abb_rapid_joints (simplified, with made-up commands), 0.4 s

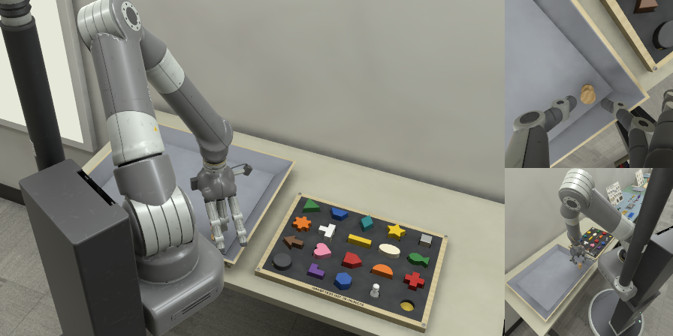R joints -76 41 -44 134 53 35 82, 360 205 889, -1 -3 -100, -34 -94 4, 42, tips 0 -34 176, 30 124 157, 0 32 178, -30 124 157. Torso joints 840. Base. Camera -369 -734 2042, 52 57 -64, 75 -66 2
MoveAbsJ [-76.2,41.4,-44.2,134.4,53.1,35.0,81.6], v10, fine, tool0;
g_MoveTo 42.4;
Set_thumb [0.0,-33.9,175.8];
Set_index [30.3,124.3,157.2];
Set_middle [0.0,31.7,178.4];
Set_ring [-30.3,124.4,156.9];
Set_torso [839.6];
Set_base [0.0,0.0,0.0];

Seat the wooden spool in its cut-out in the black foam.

MoveAbsJ [-75.7,41.6,-43.6,134.3,53.7,34.8,81.1], v10, fine, tool0;
g_MoveTo 42.5;
Set_thumb [0.0,-34.1,175.7];
Set_index [30.3,124.4,157.2];
Set_middle [0.0,31.9,178.3];
Set_ring [-30.3,123.6,157.6];
